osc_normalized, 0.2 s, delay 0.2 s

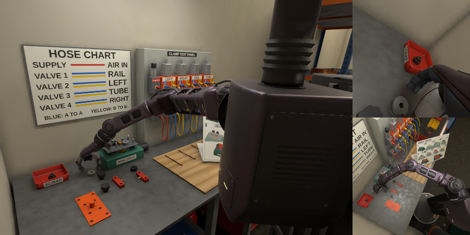R 581 -380 34, 0 0 -100, 97 25 0, 46, tips 13 10 105, 20 69 106, 5 69 105, -8 34 55, -18 32 49. Base. Camera 203 325 497, 4 -95 -30, -100 -5 4

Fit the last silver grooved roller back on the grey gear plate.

[-0.002, 0.000, -0.013, 0.000, 0.000, 0.000, -0.12, 0.000, 0.021, 0.001, 0.000, -0.020, 0.003, 0.000, -0.021, 0.003, 0.000, 0.000, 0.000, 0.000, 0.000, 0.000, 0.000, 0.000, 0.000]
